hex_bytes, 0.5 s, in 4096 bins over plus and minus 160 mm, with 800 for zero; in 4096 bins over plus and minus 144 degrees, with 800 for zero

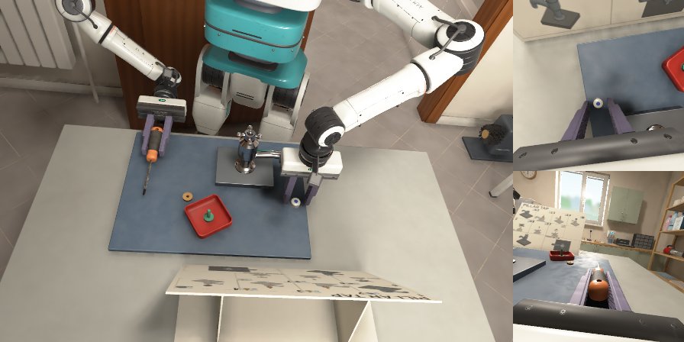R -173 774 628, -1 6 -100, -100 0 1, 32. L 197 771 505, 0 100 -1, -100 0 -1, 42. Base. Camera 811, 10 79 60, 99 -12 0

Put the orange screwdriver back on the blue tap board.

77F80180A800800800FF1800801878800800800ABF800800800
